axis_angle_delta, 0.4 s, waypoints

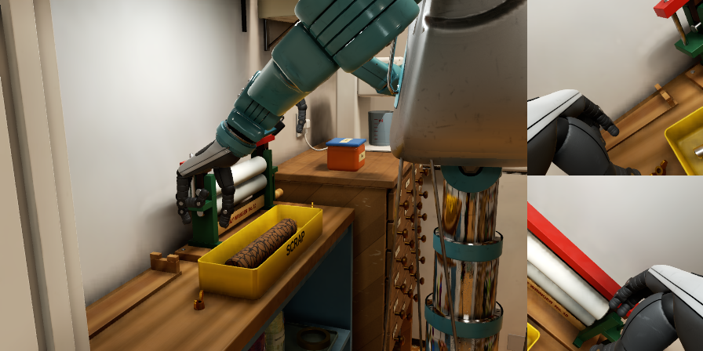R 429 -144 244, 1 1 -100, 100 -1 1, 50, tips 15 14 124, 21 79 125, 4 79 125. L 393 326 158, 3 0 -100, -99 -16 -3, 32, tips 15 -14 125, 16 -79 126, 6 -44 75. Base. Camera -28 1030 412, 40 -89 -22, -92 -40 -3

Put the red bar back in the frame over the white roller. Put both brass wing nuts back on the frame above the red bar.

right position: -4.1 -11.2 -11.8; rotation: -0.09 0.03 1.00 9.7; gripper: 5.0; thumb: 0.0 -0.1 0.0; index: 0.0 0.0 0.0; middle: 0.0 0.1 0.0
left position: -0.7 1.5 -9.8; rotation: -0.13 0.92 0.37 1.9; gripper: 3.2; thumb: 0.0 0.0 0.0; index: 0.0 0.0 0.0; middle: 0.0 0.0 0.0
base: 0.0 0.0 0.0
